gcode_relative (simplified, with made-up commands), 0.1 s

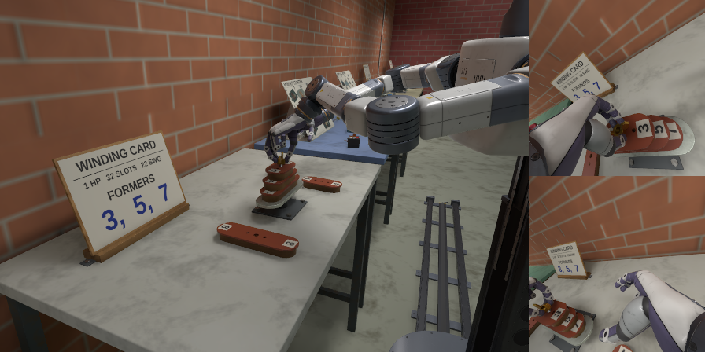R 565 -283 172, 28 77 -57, 94 -34 0, 83, tips 15 -2 124, 23 95 126, 6 96 125, -10 40 66, -21 40 59. L 618 -55 160, 3 5 -100, -100 5 -3, 15, tips 15 -31 124, 24 -59 125, 6 -63 125, -10 -43 56, -22 -42 51. Base. Camera 616 943 449, 5 -94 -33, -100 -5 0

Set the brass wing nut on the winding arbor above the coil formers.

T2 G91 G1 X0.2 Y-0.1 Z-1.3 A0.0 B0.0 C0.0 S0.4
